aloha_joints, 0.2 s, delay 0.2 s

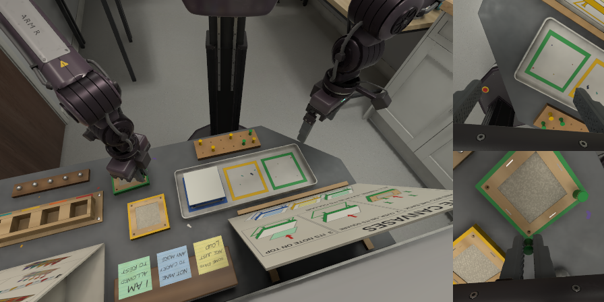R joints 87 45 -117 94 -61 -4 -116, 470 -243 852, 0 0 -100, -96 27 0, 10. L joints 98 58 -107 122 -79 -2 13, 391 226 971, 0 0 -100, 64 -77 0, 110. Torso joints 793. Base. Camera 772 -25 1415, -56 3 -83, 2 100 2
[1.704, 1.006, -1.867, 2.123, -1.376, -0.039, 0.222, 1.00, 1.527, 0.791, -2.041, 1.638, -1.064, -0.064, -2.033, 0.09, 0.793, 0.000, 0.000, 0.000]

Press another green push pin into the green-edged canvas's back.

[1.704, 1.005, -1.867, 2.122, -1.376, -0.038, 0.222, 1.00, 1.483, 0.772, -2.053, 1.596, -1.021, -0.077, -2.052, 0.00, 0.793, 0.000, 0.000, 0.000]
